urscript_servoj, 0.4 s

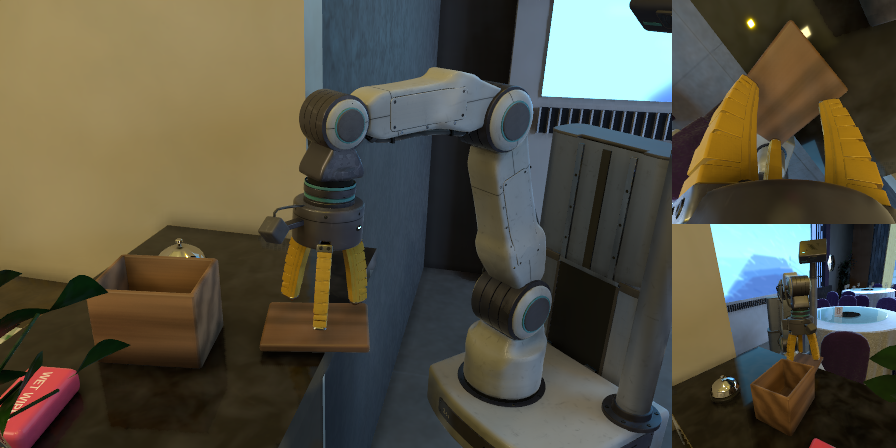R joints -3 10 82 84 156, 435 21 35, 7 0 -100, 46 -89 3, 78. Torso joints 391. Camera 756 613 427, -46 -80 -38, -87 50 0
servoj([-0.0545, 0.1772, 1.4319, 1.4597, 2.7143])
rq_move(59)
set_torso([0.391])

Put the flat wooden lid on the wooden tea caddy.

servoj([-0.0585, -0.0978, 1.7595, 1.1371, 2.6790])
rq_move(60)
